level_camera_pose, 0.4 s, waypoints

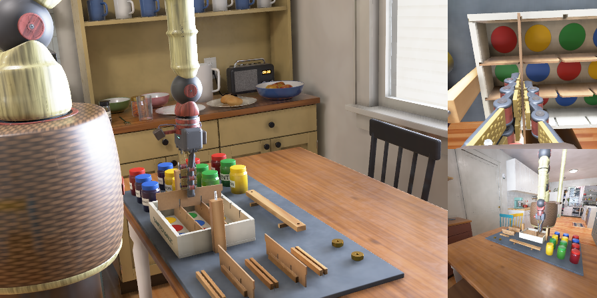R -127 498 1417, -5 100 -2, 38 0 -92, 2. Camera 608, -2 26 96, 100 7 0
R468625604495600498538500408002

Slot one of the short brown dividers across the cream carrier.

R468627604495600498538500408000
